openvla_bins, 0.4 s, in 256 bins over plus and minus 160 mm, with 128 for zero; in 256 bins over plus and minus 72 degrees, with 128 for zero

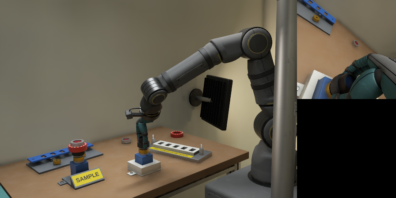R -17 147 1060, 4 98 17, -27 -16 95, 33, tips 13 16 104, 18 61 105, 3 61 105. Base. Camera 428, -4 -98 -18

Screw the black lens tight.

128 128 128 131 203 142 57 128 128 128 128 128 128 128 128 128 128 128 128
